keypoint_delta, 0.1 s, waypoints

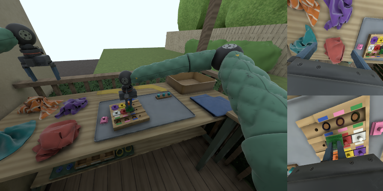R -101 418 530, 0 100 1, -95 0 -32, 14. L -551 207 512, 0 100 0, 99 0 16, 110. Camera 1314, 0 53 85, 100 0 0

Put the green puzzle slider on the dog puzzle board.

R567507489485501495512501502 L500500500500500500500500500
